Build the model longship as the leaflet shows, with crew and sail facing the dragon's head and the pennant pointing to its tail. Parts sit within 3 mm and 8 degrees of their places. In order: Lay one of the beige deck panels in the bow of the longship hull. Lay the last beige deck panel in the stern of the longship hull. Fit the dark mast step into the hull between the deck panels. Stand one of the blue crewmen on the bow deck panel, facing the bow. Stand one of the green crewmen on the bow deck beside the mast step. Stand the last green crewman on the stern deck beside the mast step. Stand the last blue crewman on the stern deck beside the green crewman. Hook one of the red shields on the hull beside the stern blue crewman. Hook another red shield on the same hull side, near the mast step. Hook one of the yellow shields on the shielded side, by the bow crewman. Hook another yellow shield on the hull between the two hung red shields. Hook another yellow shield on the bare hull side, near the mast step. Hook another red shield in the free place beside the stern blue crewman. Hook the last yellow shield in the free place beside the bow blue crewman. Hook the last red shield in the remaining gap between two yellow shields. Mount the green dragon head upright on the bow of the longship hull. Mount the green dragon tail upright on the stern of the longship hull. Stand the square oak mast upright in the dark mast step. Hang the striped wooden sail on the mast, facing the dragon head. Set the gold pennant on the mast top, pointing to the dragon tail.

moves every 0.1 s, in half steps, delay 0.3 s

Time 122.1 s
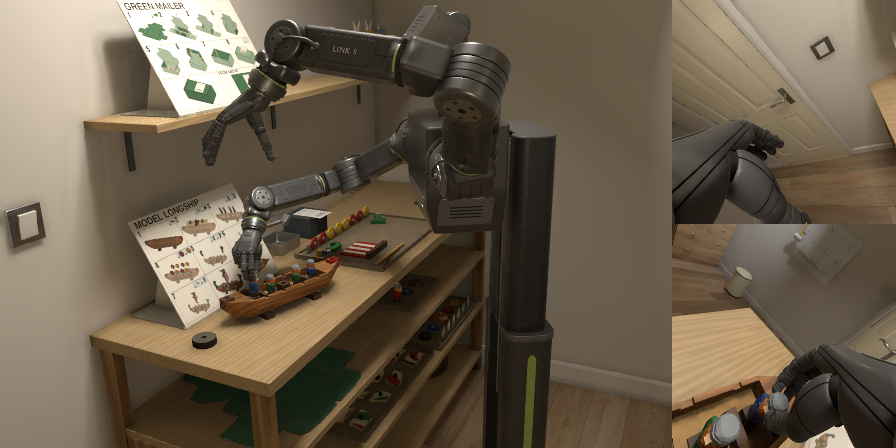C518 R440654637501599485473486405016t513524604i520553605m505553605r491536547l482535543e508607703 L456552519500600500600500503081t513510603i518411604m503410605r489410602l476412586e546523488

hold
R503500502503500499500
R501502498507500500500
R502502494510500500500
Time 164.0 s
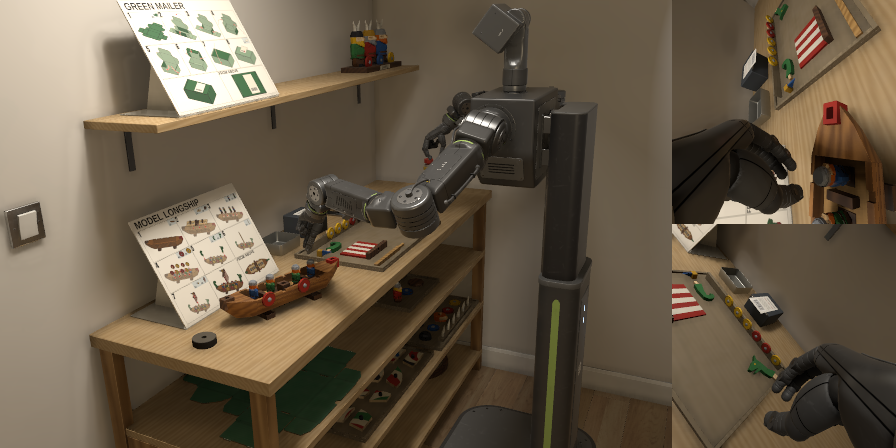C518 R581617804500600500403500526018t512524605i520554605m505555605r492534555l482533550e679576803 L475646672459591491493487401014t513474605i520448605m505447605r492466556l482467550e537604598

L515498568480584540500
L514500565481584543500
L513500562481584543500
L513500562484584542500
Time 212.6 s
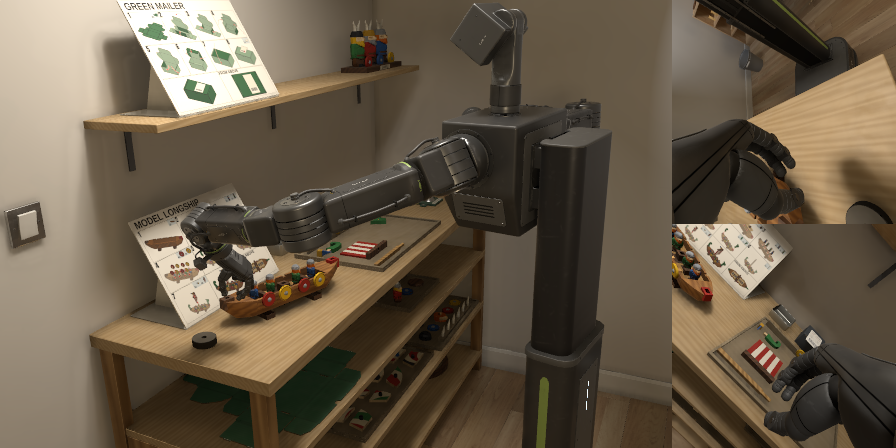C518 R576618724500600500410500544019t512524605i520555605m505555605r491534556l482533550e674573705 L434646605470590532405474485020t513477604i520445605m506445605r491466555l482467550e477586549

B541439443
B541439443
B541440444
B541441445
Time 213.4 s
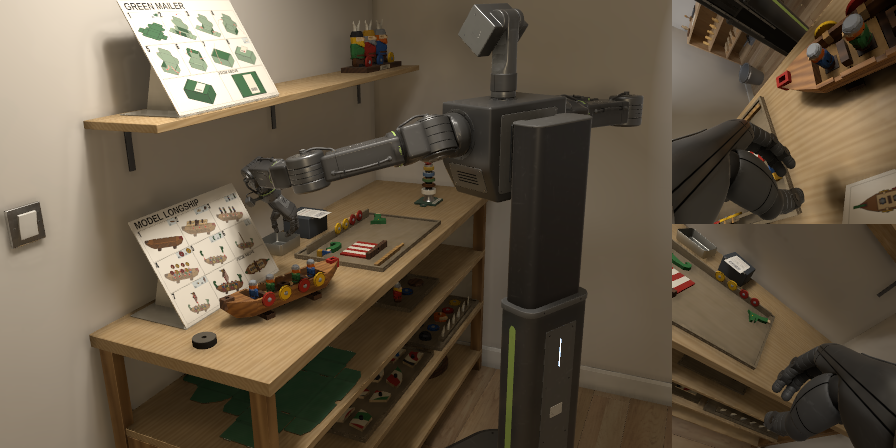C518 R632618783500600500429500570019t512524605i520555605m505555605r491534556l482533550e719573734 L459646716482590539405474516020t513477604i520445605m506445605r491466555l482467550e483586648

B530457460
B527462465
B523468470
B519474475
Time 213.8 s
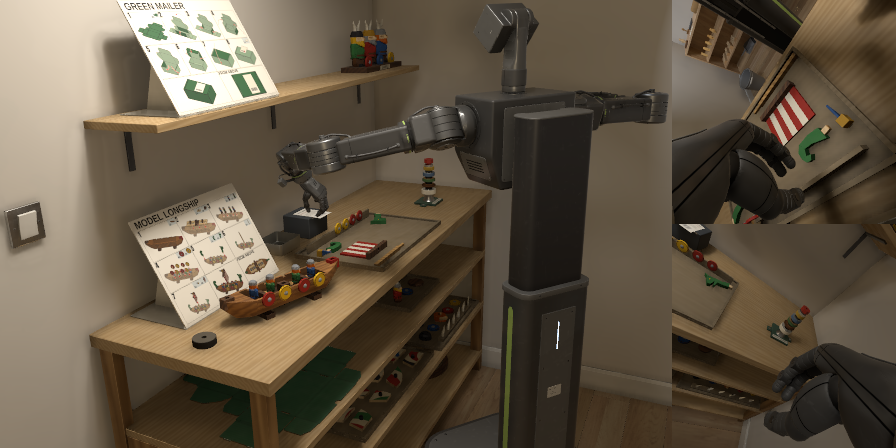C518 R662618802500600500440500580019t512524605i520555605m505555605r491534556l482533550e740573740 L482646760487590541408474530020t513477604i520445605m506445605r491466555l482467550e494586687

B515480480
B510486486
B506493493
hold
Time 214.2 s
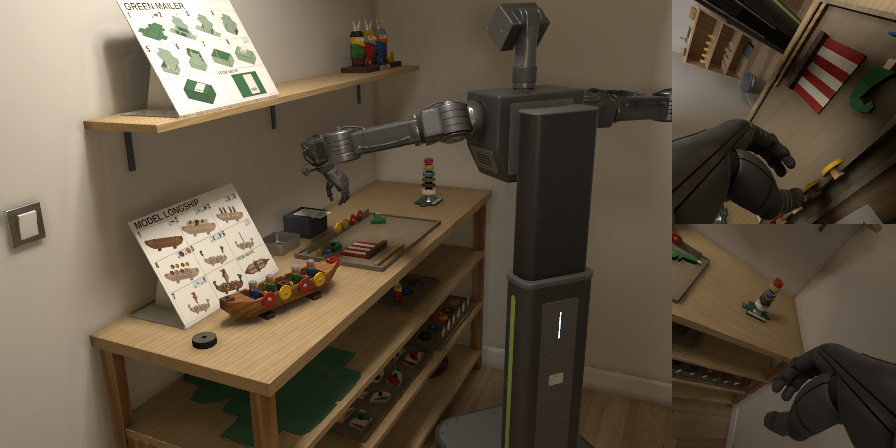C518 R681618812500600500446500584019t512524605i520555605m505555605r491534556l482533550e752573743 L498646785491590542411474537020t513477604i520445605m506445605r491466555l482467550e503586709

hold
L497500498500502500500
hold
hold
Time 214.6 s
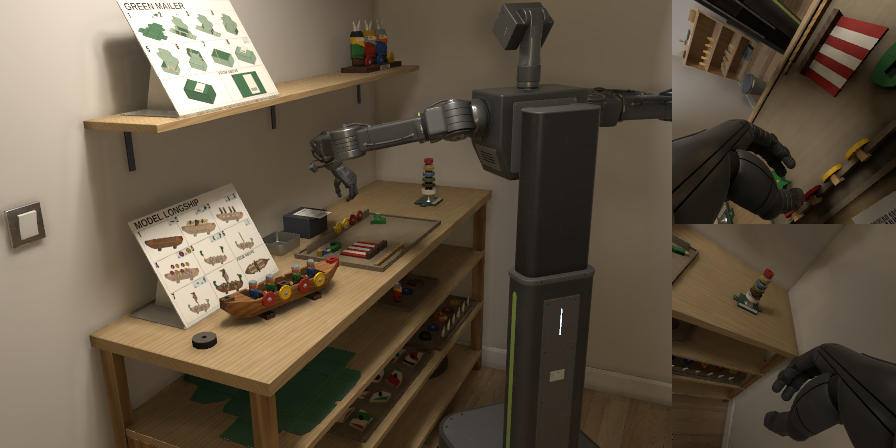C518 R685618813500600500448500585019t512524605i520555605m505555605r491534556l482533550e754573744 L501646790492590542412474539020t513477604i520445605m506445605r491466555l482467550e504586713

hold
hold
hold
hold
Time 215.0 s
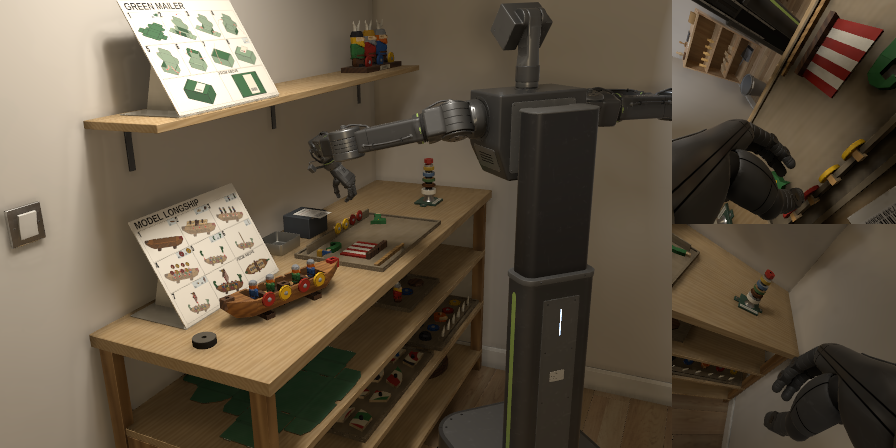C518 R684618813500600500448500585019t512524605i520555605m505555605r491534556l482533550e754573744 L501646790492590542412474540020t513477604i520445605m506445605r491466555l482467550e504586713

L502518501
L504536505e505504518
L504556508e508504524
L504560508e509510530
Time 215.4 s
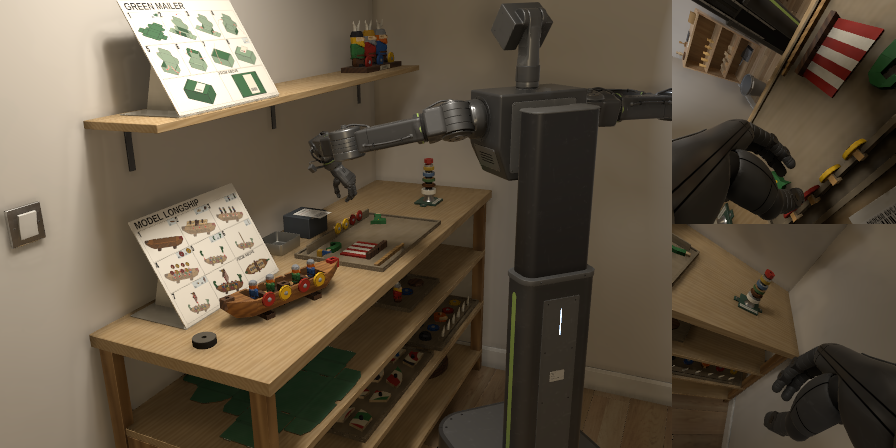C518 R684618813500600500448500585019t512524605i520555605m505555605r491534556l482533550e754573744 L501646790492590542412474540020t513477604i520445605m506445605r491466555l482467550e505586714

L502556504e509514526
L502544501
L500526500
hold
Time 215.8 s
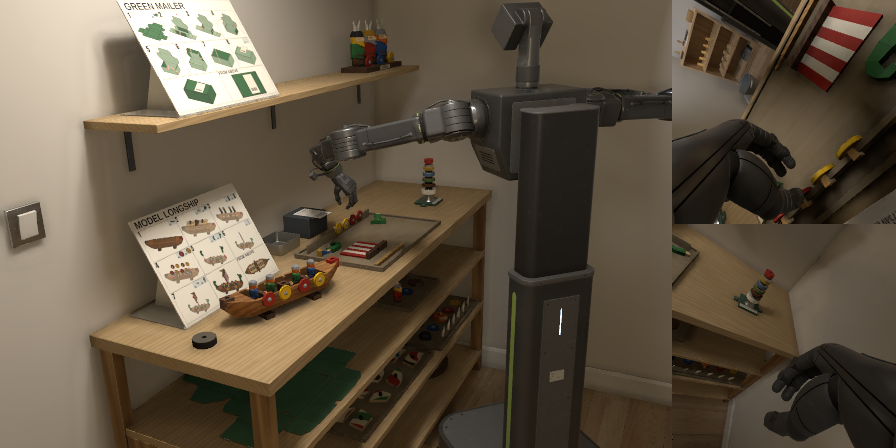C518 R684618813500600500448500585019t512524605i520555605m505555605r491534556l482533550e754573744 L501656791492590542412474540020t513477604i520445605m506445605r491466555l482467550e506588718

hold
hold
L501514498
L503530499
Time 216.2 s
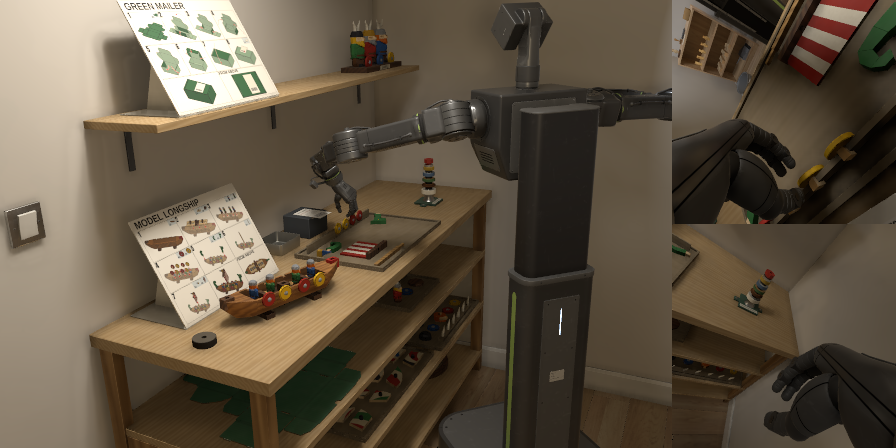C518 R684618813500600500448500585019t512524605i520555605m505555605r491534556l482533550e754573744 L501660792492590542412474540020t513477604i520445605m506445605r491466555l482467550e507589719

L503540499501502498500
L501536498
L501522498
hold
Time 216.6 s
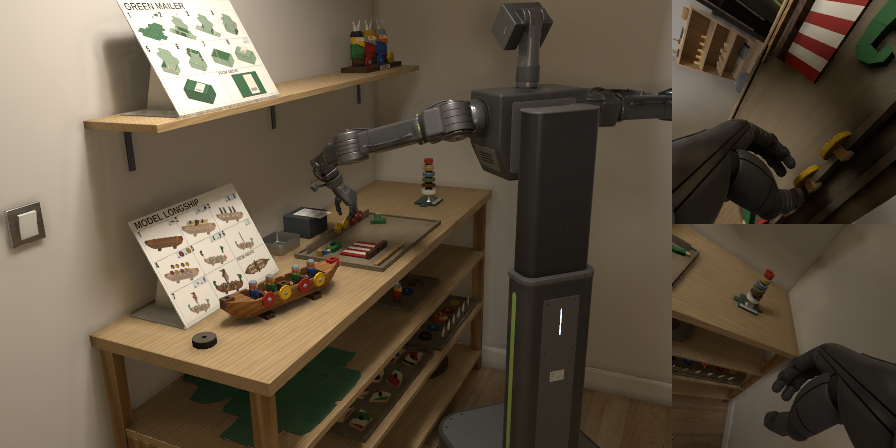C518 R684618813500600500448500585019t512524605i520555605m505555605r491534556l482533550e754573744 L501665792492590542412474540020t513477604i520445605m506445605r491466555l482467550e508591720

hold
hold
Lt500497500i500502500m500502500
Lt500495500i500504500m500504500
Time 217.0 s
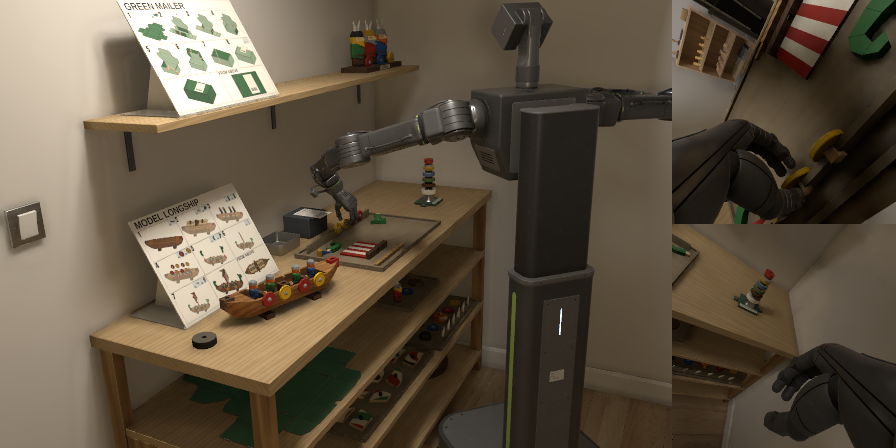C518 R684618813500600500448500585019t512524605i520555605m505555605r491534556l482533550e754573744 L502668792493590543412474540020t513477604i520445605m506445605r491466555l482467550e509593721

Lm500504500
Lt500496500i500504500m500505500
Lt500496500i500504500m500505500
Lt500496500i500504500m500505500
Lt500496500i500504500m500505500
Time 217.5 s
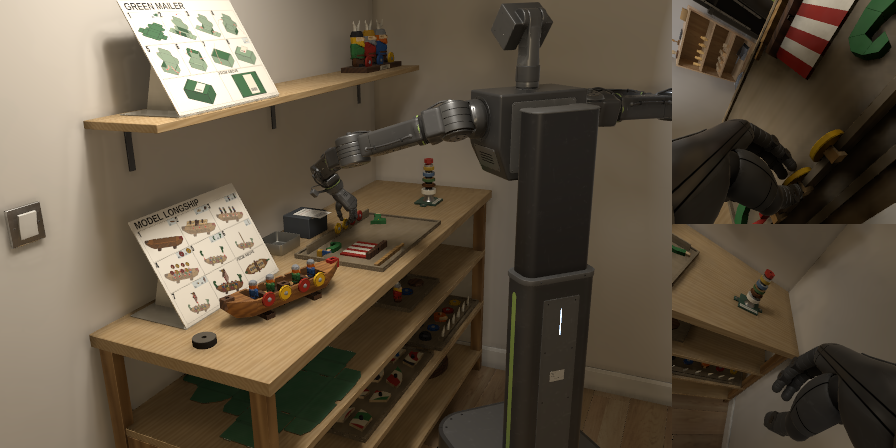C518 R684618813500600500448500585019t512524605i520555605m505555605r491534556l482533550e754573744 L502668792493590543412474540010t513472604i520449605m506449605r491466555l482467550e509593721

Lt500501500i500504500m500501500
Lt500499500i500501500m500501500
Lt500493498i499501499m499503498r500500499
Lt501488496i499502498m499505497r500500497l501500498
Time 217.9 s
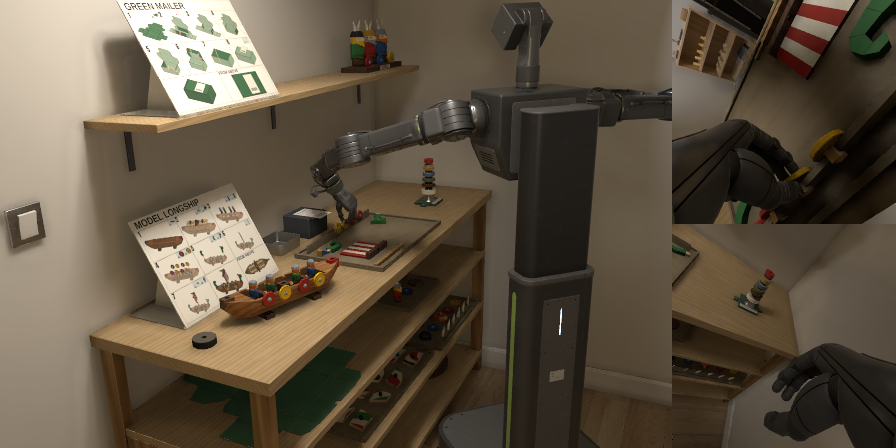C518 R685618813500600500448500585019t512524605i520555605m505555605r491534556l482533550e754573744 L502667792493590543412474540005t513470605i520453606m506453606r491466555l482467550e509593721

Lt501487495i499505498m499506497
L499496497
L501482498t501489496r500500498l501500498
L501464496500498500500r500500498
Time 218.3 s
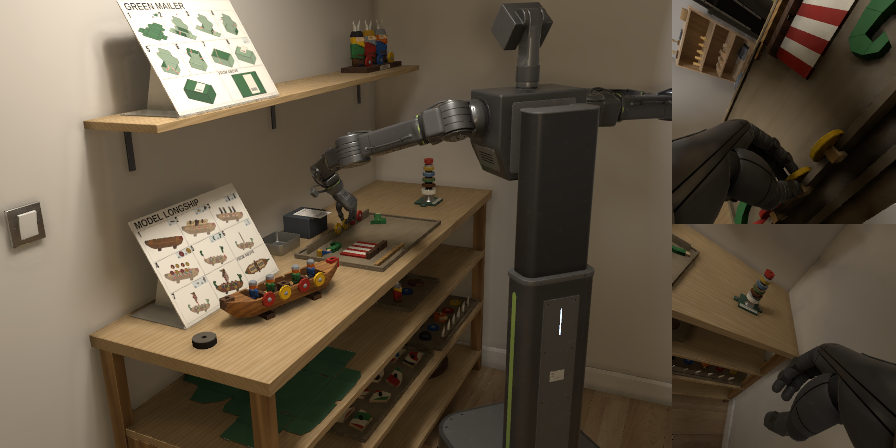C518 R684618813500600500448500585019t512524605i520555605m505555605r491534556l482533550e754573744 L501668792493590543412474540003t513468604i520453605m505454605r491466553l482467548e509593721

L496442485499492502500r500500498l500500498
L487428465498482503500
L473432429498462506500r500500498l500500498
L460446391498442506500
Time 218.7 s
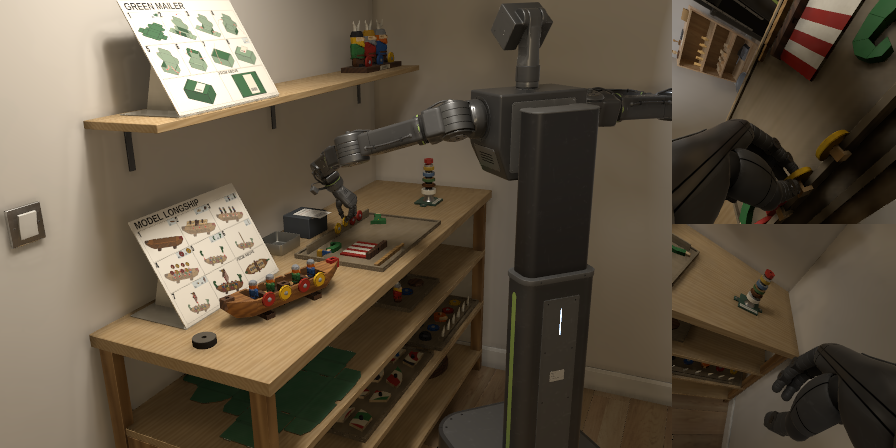C518 R685618813500600500448500585019t512524605i520555605m505555605r491534556l482533550e754573744 L501663791492590542412474539002t513468604i520453605m505454605r492466551l483467546e507590719

L448464363498426506500
L443472353498420503500r500499498l500499499
L442478350499416502500
L443482353499416502500
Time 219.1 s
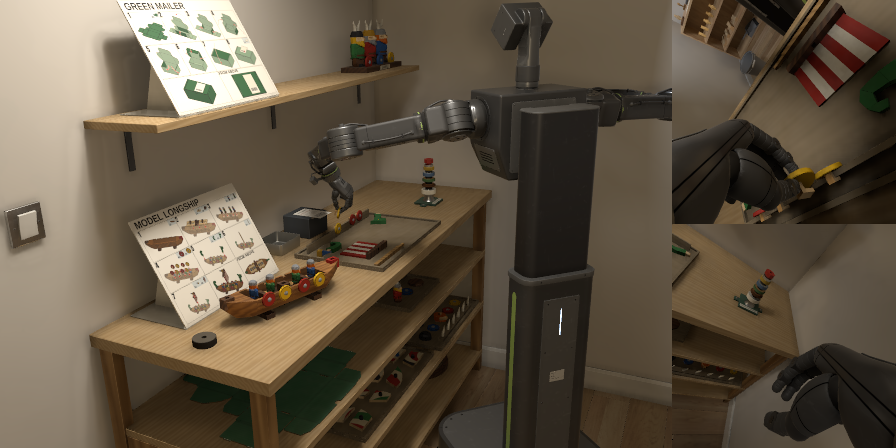C518 R684618813500600500448500585019t512524605i520555605m505555605r491534556l482533550e754573744 L495653776476590537405470512002t513468604i520453605m505454605r492466549l482467545e502581698

L443486353502416501500e529428382
L440488353503414502500e539436389
L441488351506414499500e544438402
L439490350506412499500t500490497i499506498r500499499l500499499e549446410
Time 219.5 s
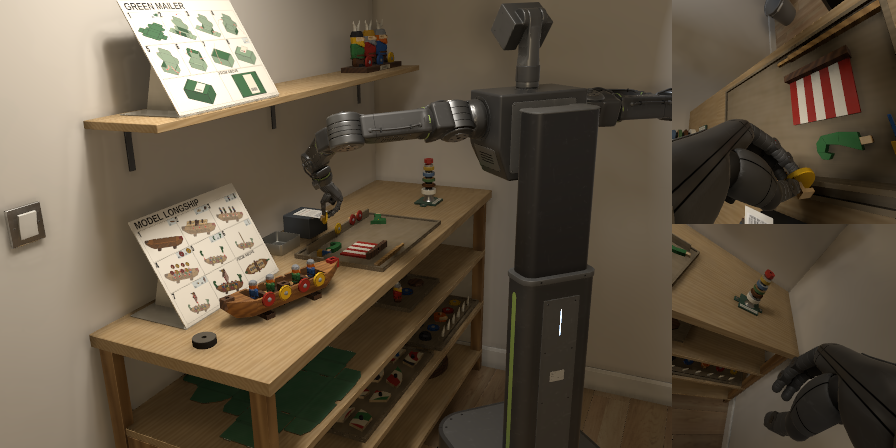C518 R684618813500600500448500585019t512524605i520555605m505555605r491534556l482533550e754573744 L484649749460589520412469465002t513468604i520453605m505454605r492465548l482466544e504568674

L439492350508412498500e549450424
L438492352512412501500
L436494353514412500500
L436494353514412500500
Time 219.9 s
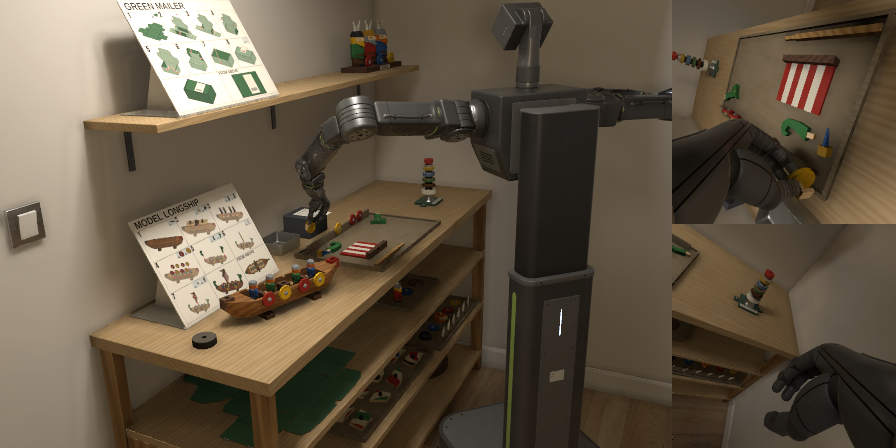C518 R684618813500600500448500585019t512524605i520555605m505555605r491534556l482533550e754573744 L473648723455589500442471424002t512468604i520454605m505454605r492465547l482465543e512559658

L435496350517410500500
L435498350519410501500
L435500350521410502500
L436502353521412502500
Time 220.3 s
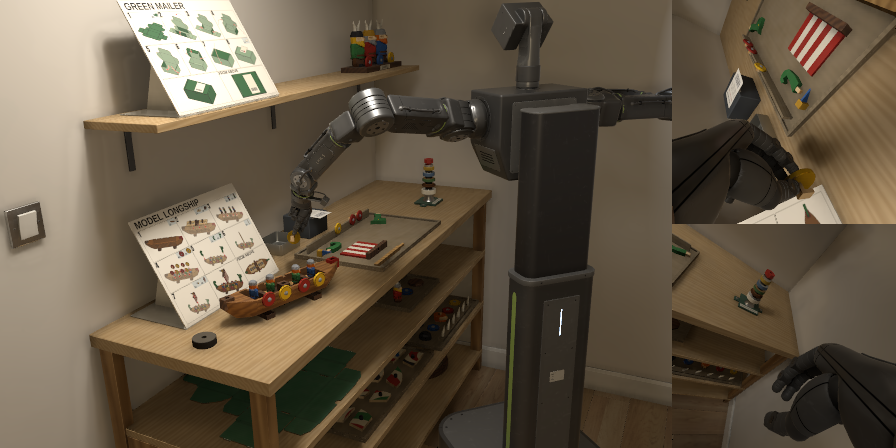C518 R684618813500600500448500585019t512524605i520555605m505555605r491534556l482533550e754573744 L461647697459590485490480403002t512468604i520454605m505454605r492465547l482465543e521555647

L440506360519416503500
L445510374519424503500e517534478
L456524400515440506500e510542485
L469536431512456503500e502544494
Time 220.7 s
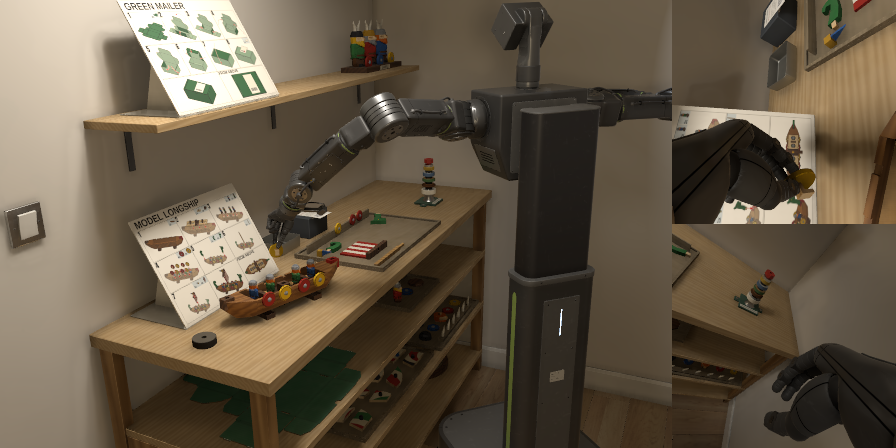C518 R684618813500600500448500585019t512524605i520555605m505555605r491534556l482533550e754573744 L450647671469592478542492410002t512468604i520454605m505454605r492465547l482465543e527559640

L483542462505476503500e494540501
L492540487e493536503
L498528499e496524502
hold
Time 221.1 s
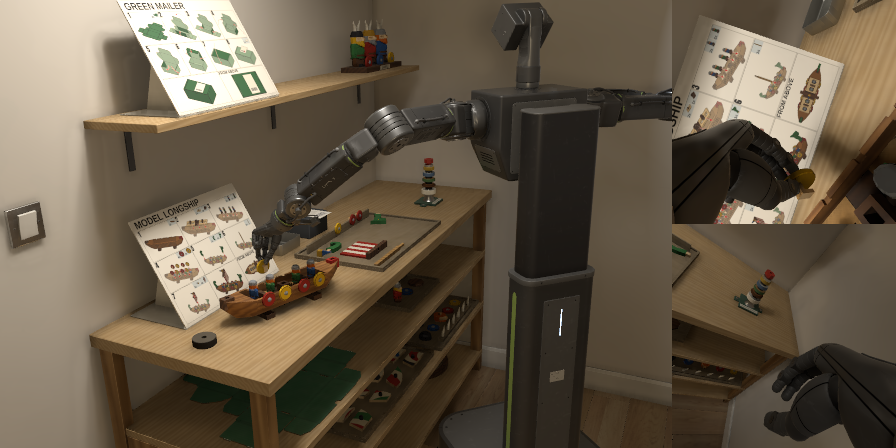C518 R684617813500600500448500585019t512524605i520555605m505555605r491534556l482533550e754573744 L445653656474594477567500426002t512468604i520454605m505454605r492465547l482465543e528566638

hold
hold
hold
hold
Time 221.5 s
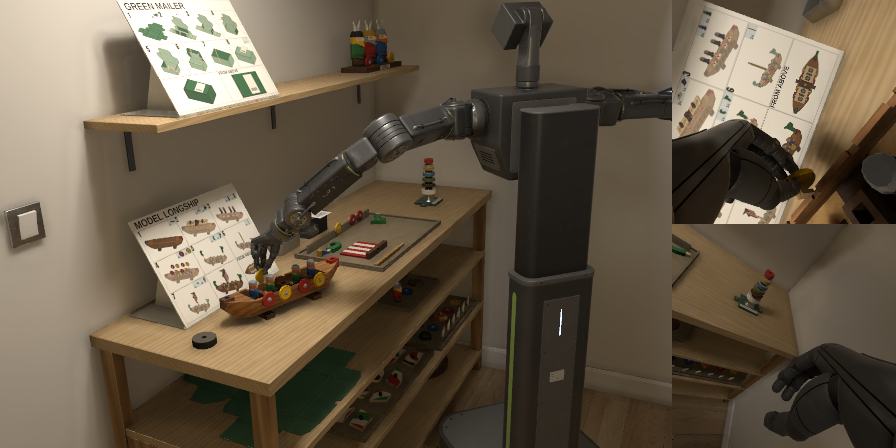C518 R684618813500600500448500585019t512524605i520555605m505555605r491534556l482533550e754573744 L444656656474594476568501427002t512468604i520454605m505454605r492465547l482465543e527569638

L499498502
hold
hold
L502498501
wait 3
L501500498501500491500
L501502496504500483500
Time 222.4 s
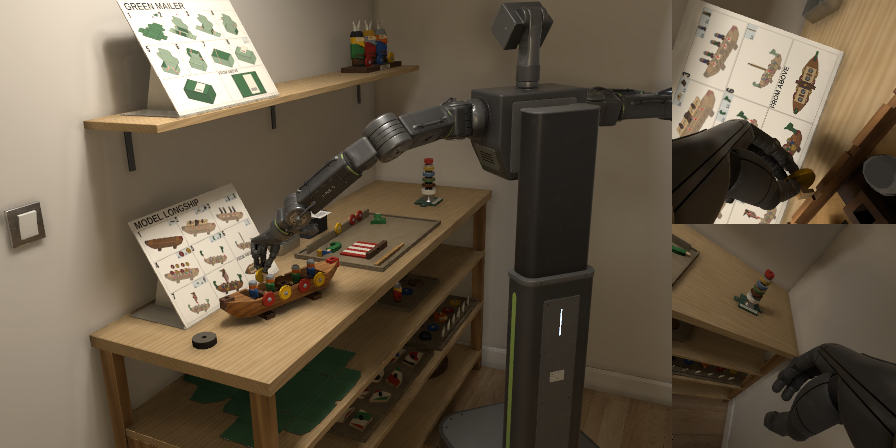C518 R684618813500600500448500585019t512524605i520555605m505555605r491534556l482533550e754573744 L444656656474594476568500426002t512468604i520454605m505454605r492465547l482465543e527569639

L502502494505500479500
L502502494505498479500e489516509
L499506494506500480500
L498508496510500482500
L498512496510500485500
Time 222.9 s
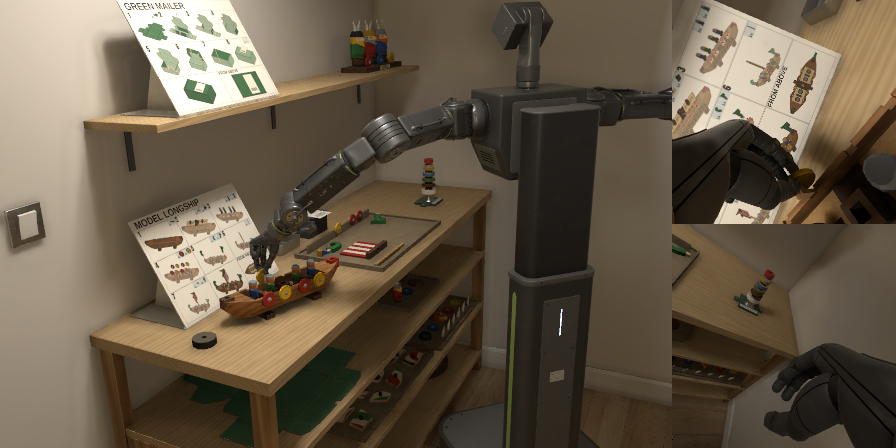C518 R684618813500600500448500585019t512524605i520555605m505555605r491534556l482533550e754573744 L445657655482596478568496426002t512468604i520454605m505454605r492465547l482465543e526570640

L498512496511500488500
L498512499508500491500t501490496i498506497m500506497r500499500e497532508
L500510500e501526503
L500506500e502516501
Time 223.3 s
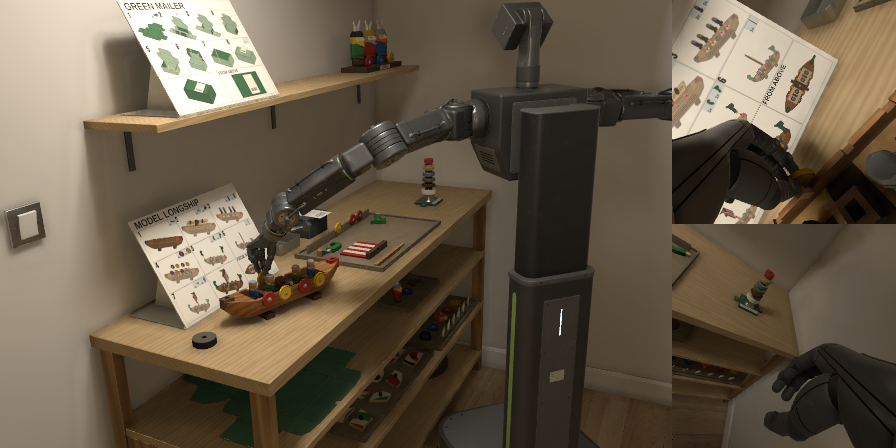C518 R684618813500600500448500585019t512524605i520555605m505555605r491534556l482533550e754573744 L444659655493598483567492426002t512468604i520454605m505454605r492465547l482465543e524576641

Le500508500
L498500499
L498502499497500501500
L500504500492500509500e507498493
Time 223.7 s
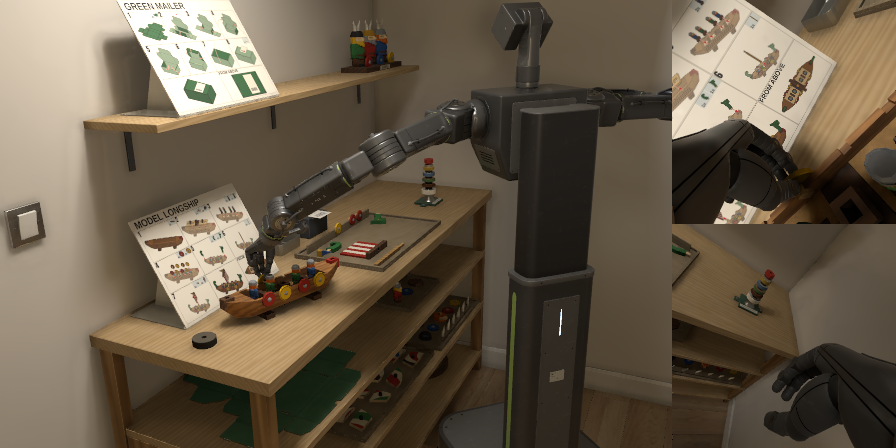C518 R684618813500600500448500585019t512524605i520555605m505555605r491534556l482533550e754573744 L444660655496599486567493426002t512468604i519454605m505454605r492464547l482465543e524580642

L505506503483500518500
L508506506478500526500
L510506507478500526500
L508506506485500519500
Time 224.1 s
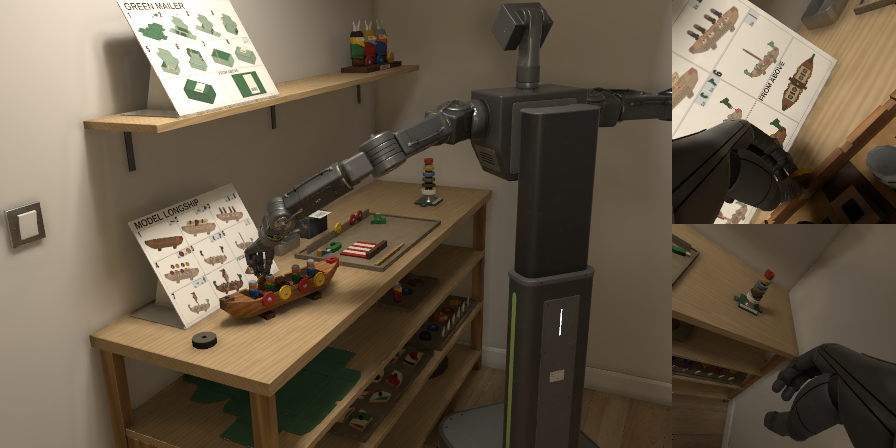C518 R684617813500600500448500585019t512524605i520555605m505555605r491534556l482533550e754573744 L444661655493598484567492426002t512468604i519454604m505454605r492464547l482465543e525579641

hold
hold
hold
hold
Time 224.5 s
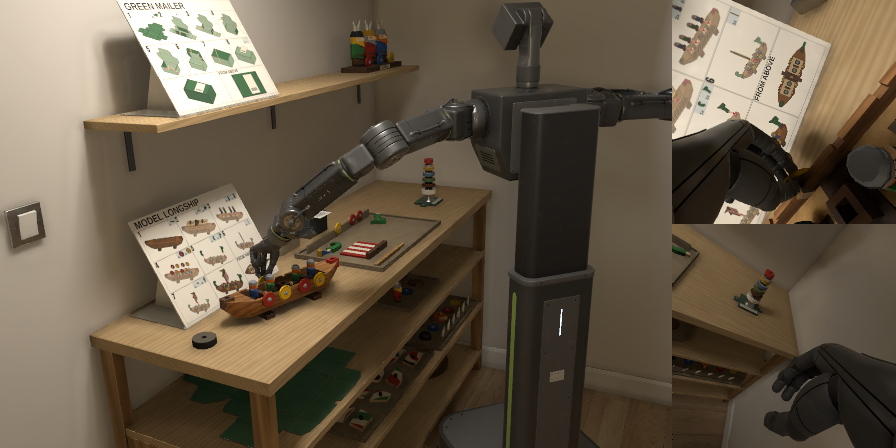C518 R684618813500600500448500585019t512524605i520555605m505555605r491534556l482533550e754573744 L445662655480594472568493427002t512468604i519454604m505454605r492464547l482465543e525573641

Lt501495499i500503499m500503499
Lt501500500i500501500m500501500
Lt500501500i500499500m500499500
Lt500501500i500498500m500498500
Lt500502500i500497500m500497500
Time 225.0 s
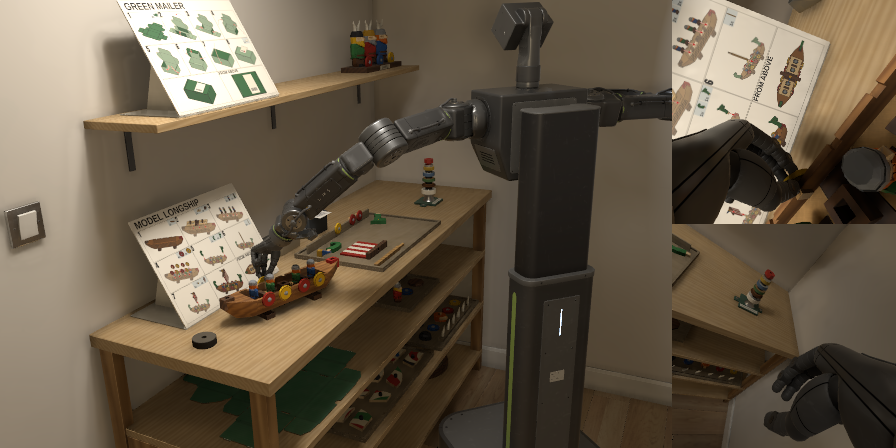C518 R684618813500600500448500585019t512524605i520555605m505555605r491534556l482533550e754573744 L445662655480594472568493427003t512469604i519454605m505454605r492464547l482465543e525572641

Lt500503500i500497500m500497500
Lt500506500i500495500m500494500r500502502l500500502
Lt501507500r500502503l500501503
Lm500496500r500502506l501502505
Lt501501501i500498501
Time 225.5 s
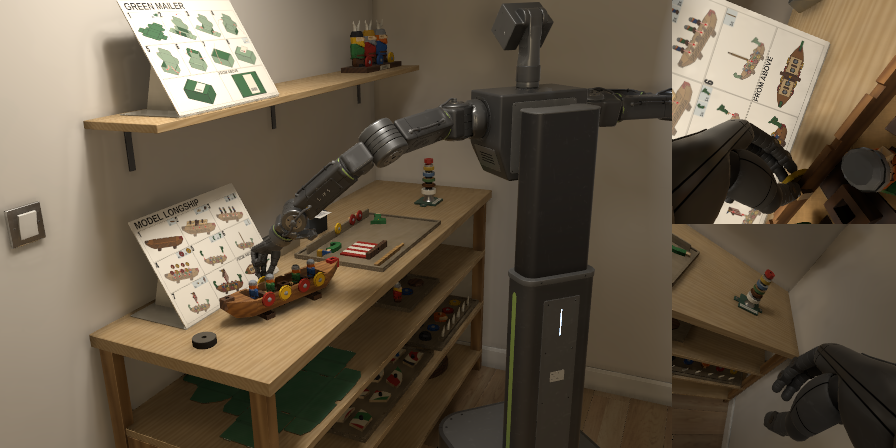C518 R684618813500600500448500585019t512524605i520555605m505555605r491534556l482533550e754573744 L445662655480594472568493427009t512472604i519450605m505450605r492464547l482465543e525573641

L500490500l500500503
L500474500r500500502l500500501
L498458513498506499500t500499500l500500502
L495448535498516499500r500500502
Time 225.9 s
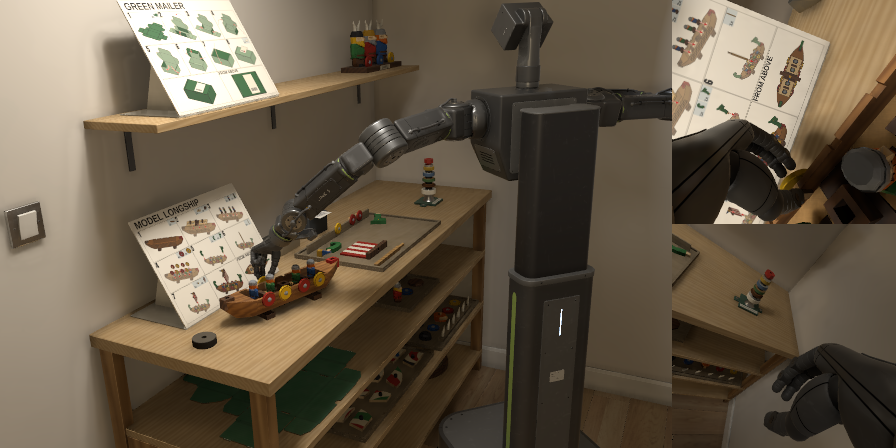C518 R684618813500600500448500585019t512524605i520555605m505555605r491534556l482533550e754573744 L445662655480594472568493427019t513477605i519446605m505445605r492466553l482467548e525572641

L497450573498532499500
L501458609497552498500
L508470638497566498500
L515480653496576499500
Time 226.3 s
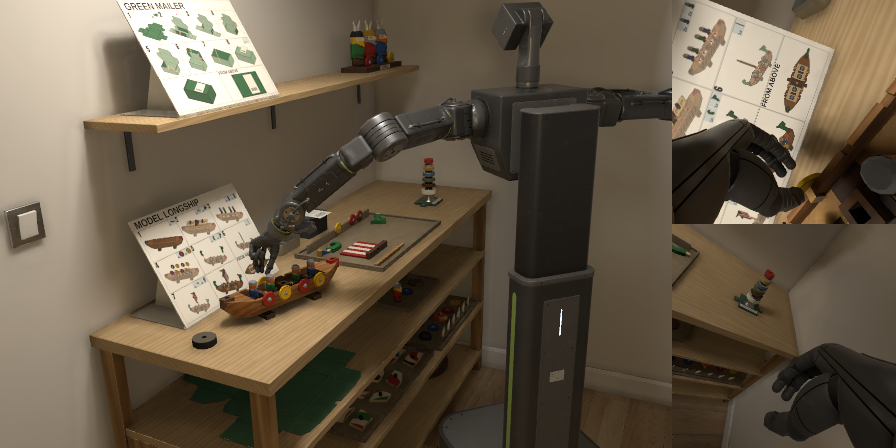C518 R684618813500600500448500585019t512524605i520555605m505555605r491534556l482533550e754573744 L444655659479594472564492424018t513476605i519445606m505445605r492466555l482467550e525567641

L522484657496578499500
L531488658496580499500
L537490656496580499500
L543492655496580502500
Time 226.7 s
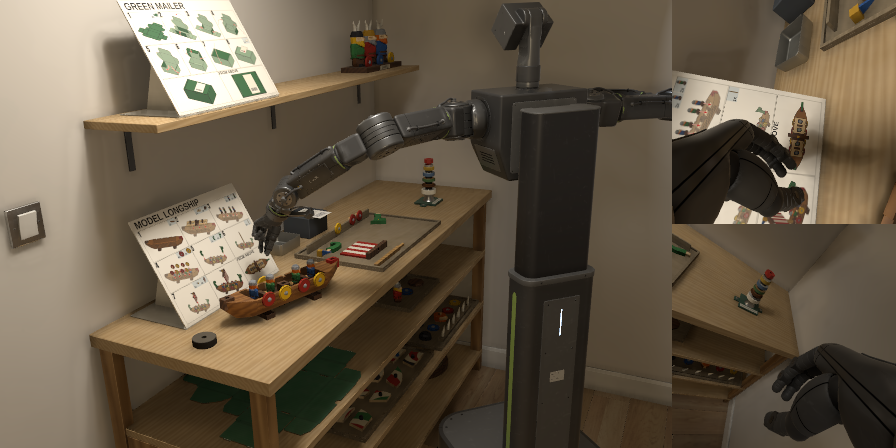C518 R684618813500600500448500585019t512524605i520555605m505555605r491534556l482533550e754573744 L445650683470593480530489405018t513476605i519445606m505445605r492466556l482467550e521571644

L549494652496580502500
L553496650496580502500
L557496647496580502500
L562498648496580502500
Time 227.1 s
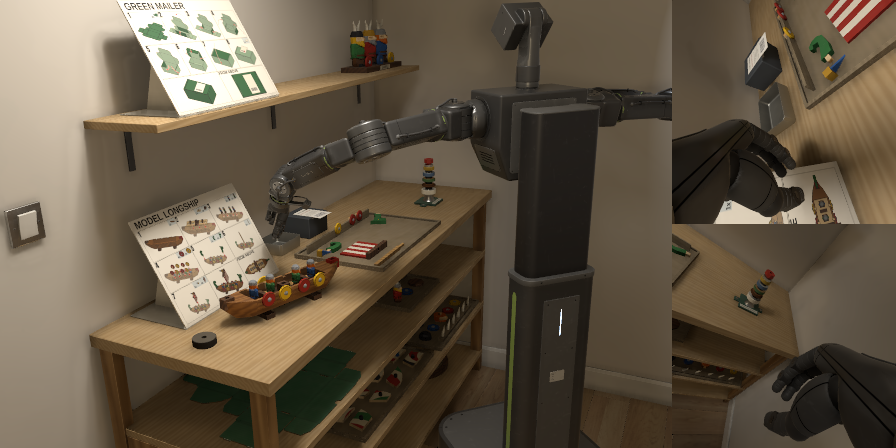C518 R684618813500600500448500585019t512524605i520555605m505555605r491534556l482533550e754573744 L451649711463593493483486403018t513476605i519445606m505445605r492466556l482467550e514574654

L567500644496580502500
L572500643498580503500
L576502638498578503500
L579502636499578504500
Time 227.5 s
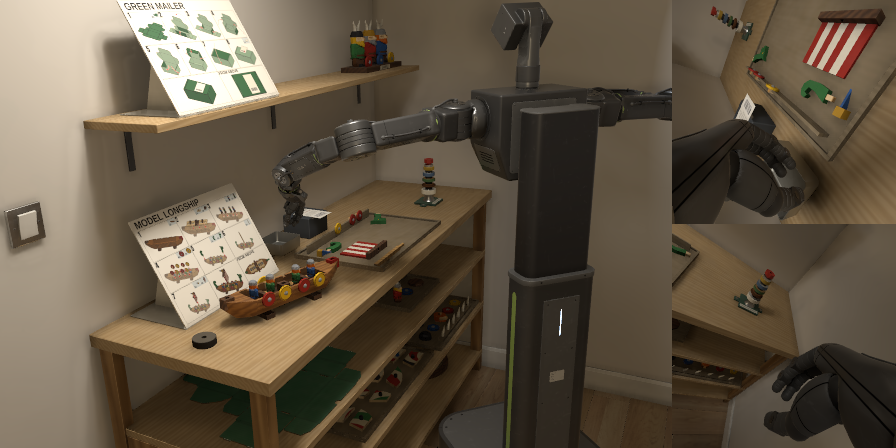C518 R684618813500600500448500585019t512524605i520555605m505555605r491534556l482533550e754573744 L461649737462592509439482422018t513476605i519445606m505445605r492466556l482467550e506574670

L583506634499578504500
L587506632499578504500
L591510629501576506500
L596512625501574506500e518506638
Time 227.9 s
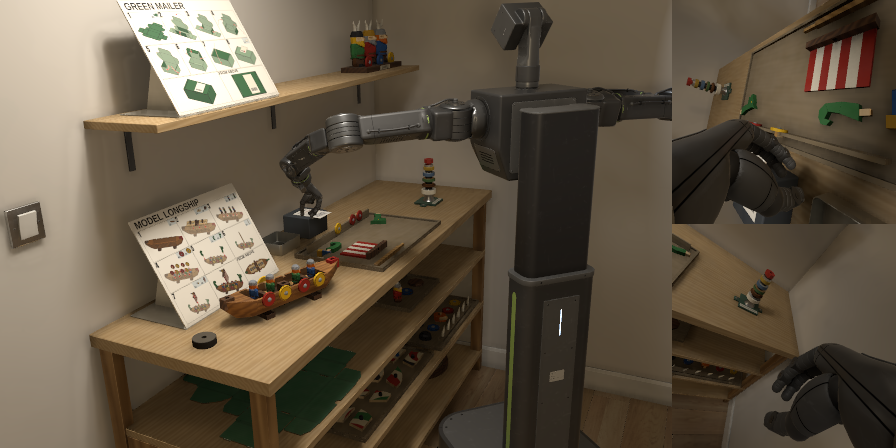C518 R684618813500600500448500585019t512524605i520555605m505555605r491534556l482533550e754573744 L474649762468592524411480459018t513476605i519445606m505445605r492466556l482467550e501573691

L596514618501570506500e528510637
L594516604501566506500e536514626
L585518589502556504500e540518609
L577522569502546504500
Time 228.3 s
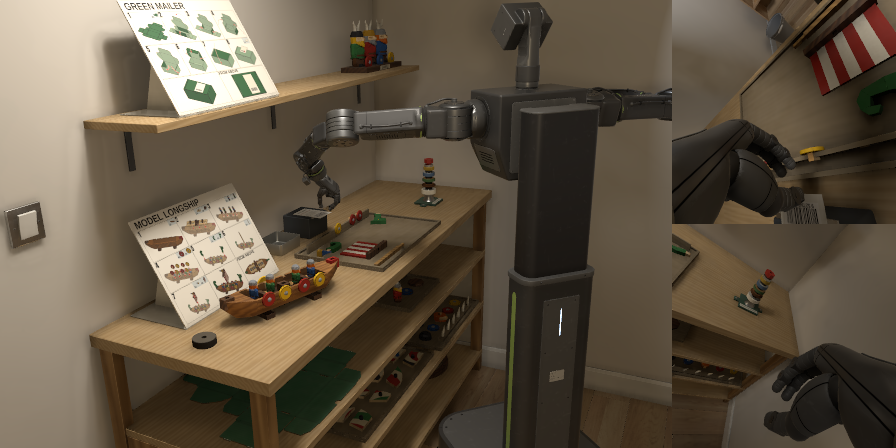C518 R684618813500600500448500585019t512524605i520555605m505555605r491534556l482533550e754573744 L490652786479591536403477503018t513476605i519445606m505445605r492466556l482467550e503574715

L558528546502532501500
L536534525502518501500
L516530508
hold
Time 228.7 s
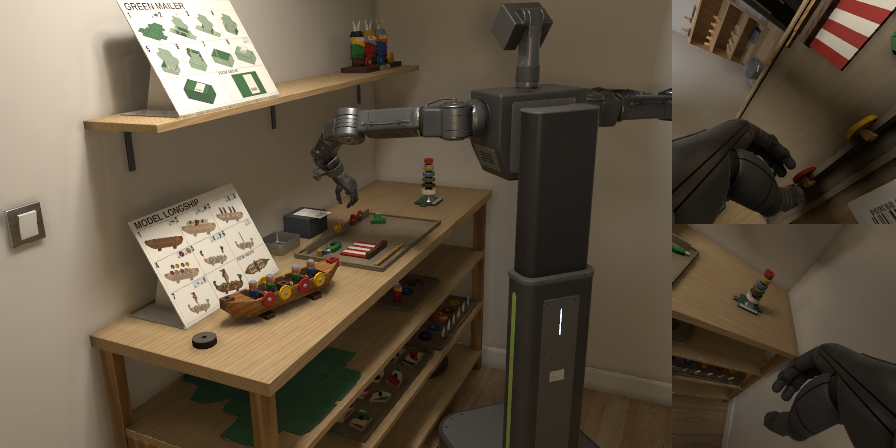C518 R685618814500600500448500585019t512524605i520555605m505555605r491534556l482533550e754573744 L505655801490590542410474535018t513476605i519445606m505445605r492466556l482467550e510577732

hold
hold
hold
hold
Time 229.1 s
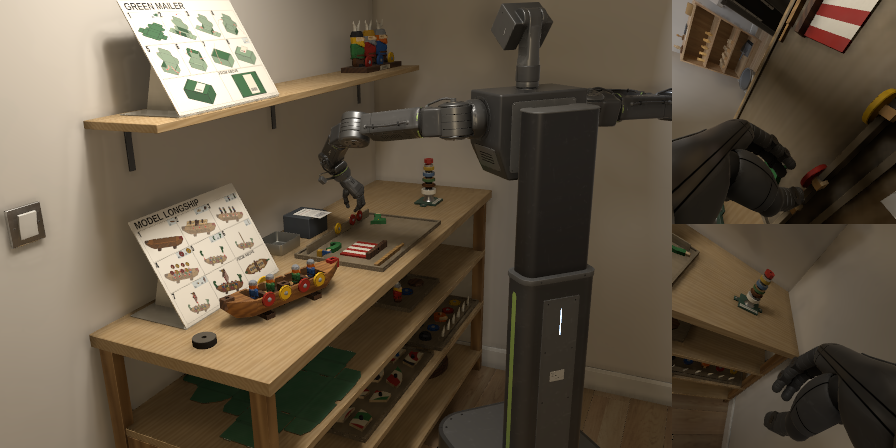C518 R684618813500600500448500585019t512524605i520555605m505555605r491534556l482533550e754573744 L508660804492590543412474539018t513476605i519445606m505445605r492466556l482467550e511580734

hold
L501498496
hold
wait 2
L498516499500502500500t500501500i500499500m500499500
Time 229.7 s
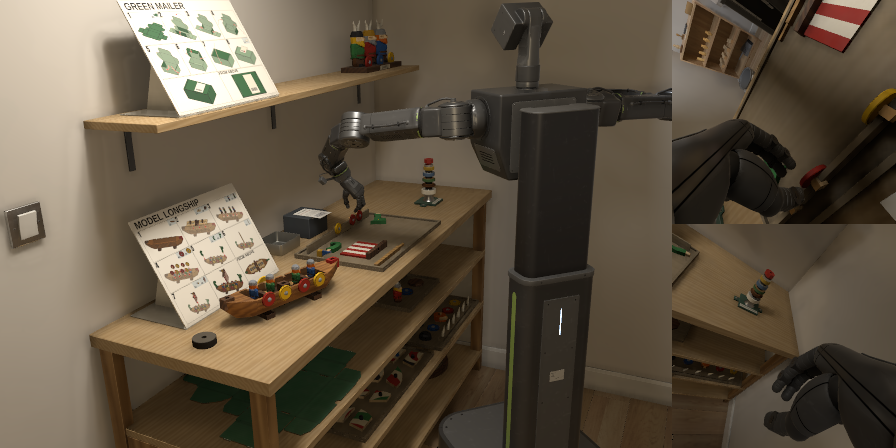C518 R685618813500600500448500585019t512524605i520555605m505555605r491534556l482533550e754573744 L508660803492590543412474539018t513476605i519445606m505445605r492466556l482467550e511580734

L497534501
L498544499499502502500
L498538499
L499524497
hold
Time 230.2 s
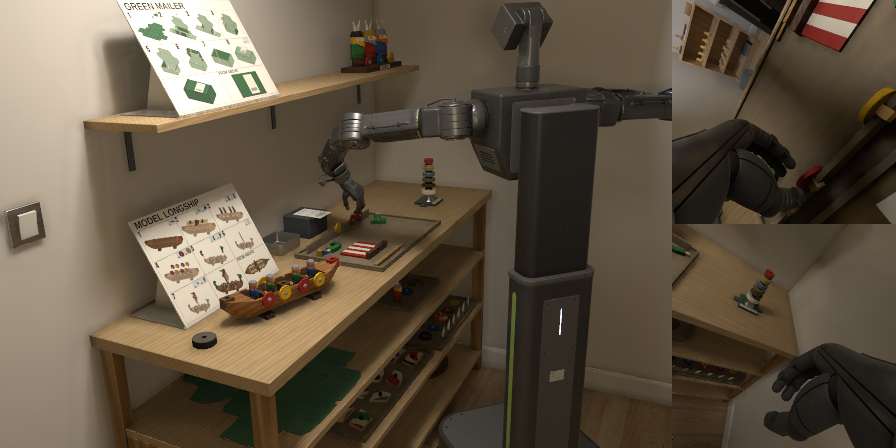C518 R685618813500600500448500585019t512524605i520555605m505555605r491534556l482533550e754573744 L508663804493590542412474540020t513477605i519445606m505444605r492466556l482467550e513583736

hold
hold
L501498498t500496500i500504500m500503500
Lt500493500i500506500m500505500
